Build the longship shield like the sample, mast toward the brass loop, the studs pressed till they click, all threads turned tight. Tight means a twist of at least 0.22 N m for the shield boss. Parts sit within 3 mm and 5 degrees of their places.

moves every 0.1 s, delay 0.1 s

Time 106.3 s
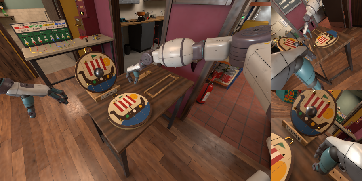C541 R499621421500600500417500556019t521538653i529578655m506577654e604531339 L393600331500600501423500436119t521514652i530370654m506370654e348504215 E477541

R529500548501506500500e491509504
R529499549501506500500e488511505
R530499548501505500500e485512506
R529500547501505500500e482515507
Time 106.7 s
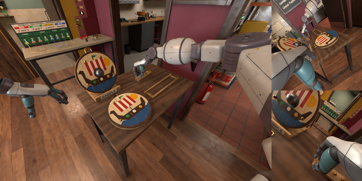C541 R511621441499600499422500562019t521538653i529578655m506577654e599536342 L393600331500600501423500436119t521514652i530370654m506370654e348504215 E477541

R529499547501506499500e478515507
R526501543501506499500e474516508
R520502534501504499500e475514507
R513505522501503499500e481510505
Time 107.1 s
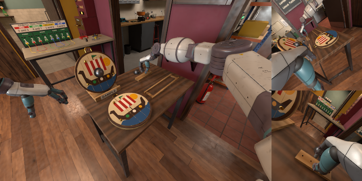C541 R522621460499600500426500568019t521538653i529578655m506577654e589542345 L393600331500600501423500436119t521514652i530370654m506370654e348504215 E477541

R506505511e490505501
hold
R500499500501500500500
hold
